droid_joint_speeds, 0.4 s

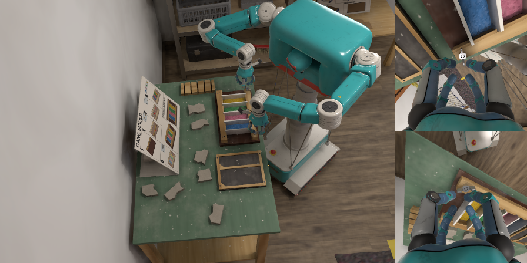R joints 57 56 -56 141 77 -99 60, 293 -201 79, 3 0 -100, 85 53 3, 30, tips 0 -22 123, 17 0 121, 0 22 123, -21 0 123. L joints 88 29 -81 87 -90 82 -36, 463 45 80, 2 1 -100, -36 -93 -1, 29, tips 0 21 123, 21 0 123, 0 -21 123, -21 0 123. Torso joints 440. Base. Camera 1224 668 1509, -32 -47 -82, -73 67 -11

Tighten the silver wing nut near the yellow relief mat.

[-0.14, 0.78, 0.25, 0.06, -0.12, 0.24, -0.35, 0.76, 0.000, 0.000, 0.000, 0.003, 0.000, 0.001, 0.000, 0.000, 0.000, 0.000, 0.000, 0.000, -0.04, 0.81, -0.04, 0.92, -0.27, -0.03, 0.39, 0.77, 0.000, 0.000, 0.000, 0.000, 0.000, 0.000, 0.000, 0.000, 0.000, 0.000, 0.000, 0.000, 0.000, 0.000, 0.000, 0.000]
